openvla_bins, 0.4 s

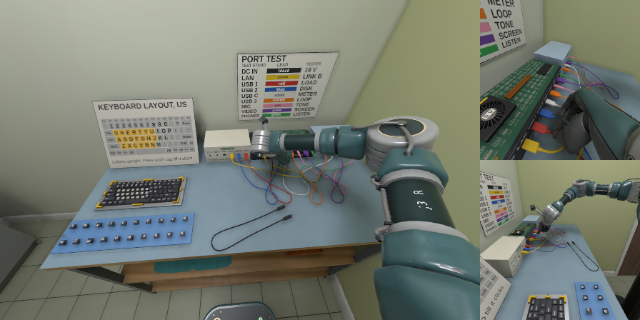R 169 -17 725, -3 29 96, 100 -3 4, 0, tips 18 38 106, 18 57 108, 6 43 74, -10 40 67, -21 39 59. Base. Head -4 45. Camera 572, 0 -70 -71

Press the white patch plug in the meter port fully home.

116 137 147 128 128 130 1 128 128 128 128 128 128 128 128 128 128 128 128 128 128 128 128 128 128 128 128
